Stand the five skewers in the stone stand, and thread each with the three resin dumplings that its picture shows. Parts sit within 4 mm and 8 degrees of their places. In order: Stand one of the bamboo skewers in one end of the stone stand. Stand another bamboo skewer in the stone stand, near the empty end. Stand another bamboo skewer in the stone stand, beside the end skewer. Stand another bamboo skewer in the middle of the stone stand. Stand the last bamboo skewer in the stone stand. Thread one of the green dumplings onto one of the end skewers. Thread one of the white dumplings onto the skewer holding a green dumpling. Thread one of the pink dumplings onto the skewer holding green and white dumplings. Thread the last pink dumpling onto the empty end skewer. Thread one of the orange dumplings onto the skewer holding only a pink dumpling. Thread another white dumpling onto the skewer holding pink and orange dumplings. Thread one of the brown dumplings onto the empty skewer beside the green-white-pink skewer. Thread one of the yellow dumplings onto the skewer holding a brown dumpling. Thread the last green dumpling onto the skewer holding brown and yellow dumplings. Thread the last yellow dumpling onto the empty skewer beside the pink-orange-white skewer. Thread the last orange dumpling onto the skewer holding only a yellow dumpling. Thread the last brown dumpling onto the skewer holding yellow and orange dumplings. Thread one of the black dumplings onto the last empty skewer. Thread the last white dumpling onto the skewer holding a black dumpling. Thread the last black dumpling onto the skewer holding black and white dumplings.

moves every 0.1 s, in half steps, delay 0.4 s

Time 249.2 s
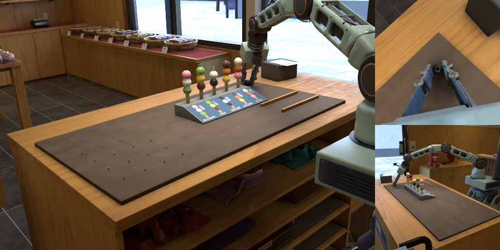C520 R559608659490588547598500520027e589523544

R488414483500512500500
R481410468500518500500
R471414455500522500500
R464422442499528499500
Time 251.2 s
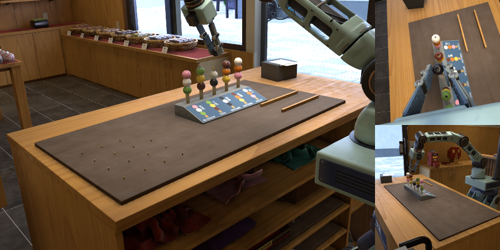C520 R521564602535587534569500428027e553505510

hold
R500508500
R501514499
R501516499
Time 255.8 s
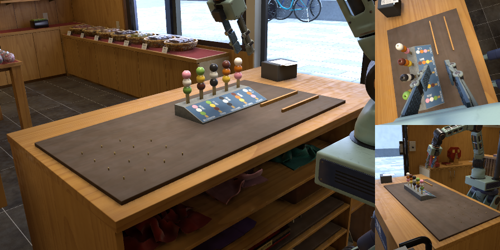C520 R542557572536588532566500425041e573477483

hold
hold
hold
hold
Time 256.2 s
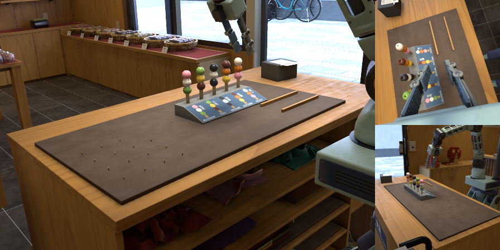C520 R542557572536588532566500425041e573477483

done
